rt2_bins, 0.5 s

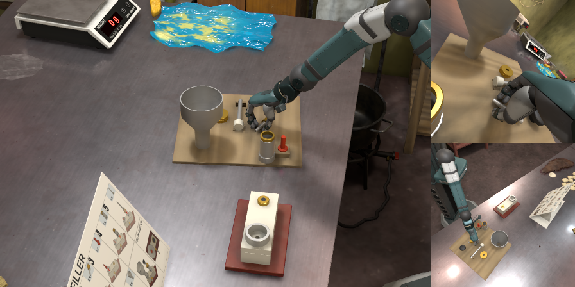R 464 -483 27, 8 4 -100, 52 -86 0, 24, tips 15 27 124, 21 66 126, 4 66 126. Base. Camera 1096 990 1334, -24 -72 -65, -94 33 -1

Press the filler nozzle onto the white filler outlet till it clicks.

0 125 126 127 127 128 125 207 128 131 127 128 123 127 128 123 126 128 128 128
